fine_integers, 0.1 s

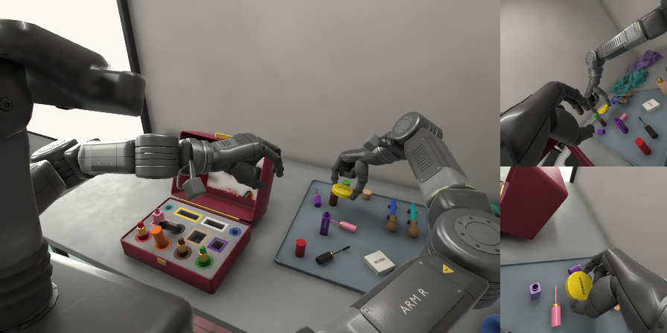R 663 -266 101, -16 15 -98, 67 74 1, 32, tips 15 13 124, 15 77 125, 7 44 64, -10 41 57, -21 40 52. L 480 -118 218, 43 -43 -79, -56 56 -61, 25, tips 15 -27 124, 24 -66 125, 6 -67 125, -10 -40 66, -22 -39 60. Base. Camera -7 -254 559, 80 29 -53, 34 -94 0
66341,-26642,10070,-10531,-27417,-1288,3218,1472,1333,12419,1464,7695,12544,676,4406,6442,-955,4116,5711,-2126,4000,5213,48047,-11833,21754,-10593,25468,-8757,2476,1506,-2692,12426,2377,-6645,12545,617,-6691,12522,-988,-4044,6624,-2163,-3916,5968,0,0,0

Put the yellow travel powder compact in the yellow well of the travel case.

62639,-24050,11511,-10082,-25889,-2059,1724,1506,2608,12335,1590,6452,12352,613,4404,6274,-1008,4179,5634,-2121,4089,5182,48042,-12932,20690,-10593,25449,-8770,2461,1517,-2652,12435,2331,-6601,12497,619,-6654,12476,-996,-4098,6581,-2146,-3914,5973,-4,-4,1
